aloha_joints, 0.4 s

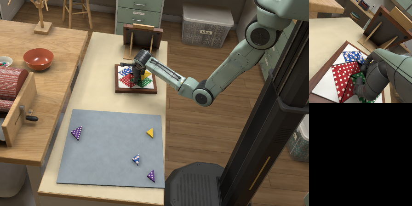R joints 28 14 88 -32 -82 59, 528 -345 24, 0 0 -100, 4 -100 0, 12, tips 23 34 129, 23 78 131, 8 53 81, -14 50 72. Torso joints 671. Base. Camera 514 1056 1169, -6 -73 -68, -99 -4 13
[0.484, 0.247, 1.532, -0.554, -1.437, 1.026, 0.11, 0.023, 0.034, 0.129, 0.023, 0.078, 0.131, 0.008, 0.053, 0.081, -0.014, 0.050, 0.072, 0.671, 0.000, 0.000, 0.000]

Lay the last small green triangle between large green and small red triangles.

[0.483, 0.247, 1.531, -0.554, -1.438, 1.026, 0.13, 0.023, 0.032, 0.129, 0.023, 0.080, 0.131, 0.008, 0.053, 0.081, -0.014, 0.050, 0.071, 0.671, 0.000, 0.000, 0.000]
